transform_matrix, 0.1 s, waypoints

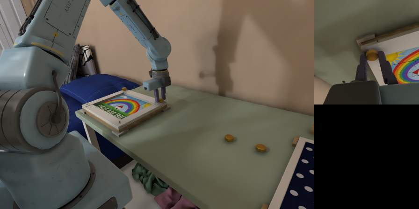R 522 111 54, 0 0 -100, -99 12 0, 23. Base. Camera 46 -381 341, 60 67 -42, 71 -70 -10
matrix: -0.122 -0.992 -0.004 0.522 -0.992 0.122 -0.001 0.111 0.001 0.004 -1.000 0.054; gripper: 0.023
base: 0.000 0.000 0.000

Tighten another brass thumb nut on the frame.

matrix: -0.122 -0.993 -0.004 0.522 -0.993 0.122 -0.001 0.110 0.002 0.003 -1.000 0.054; gripper: 0.033
